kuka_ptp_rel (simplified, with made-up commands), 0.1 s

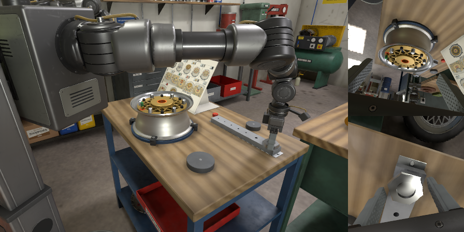R joints 95 63 -124 65 -64 14 5, 482 -639 40, 0 0 -100, -100 -1 0, 70. L joints 105 32 -92 89 -66 42 51, 536 109 306, -21 -60 -77, 94 -33 0, 110. Torso joints 789. Base. Camera -295 -621 477, 80 42 -43, 46 -89 -1

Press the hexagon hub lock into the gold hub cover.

R: PTP_REL {A1 0.00, A2 -0.06, A3 0.00, A4 -0.03, A5 -0.08, A6 0.05, A7 0.01}
R: GRIP(30.0)
L: PTP_REL {A1 0.00, A2 -0.04, A3 -0.02, A4 -0.06, A5 0.00, A6 0.01, A7 -0.02}
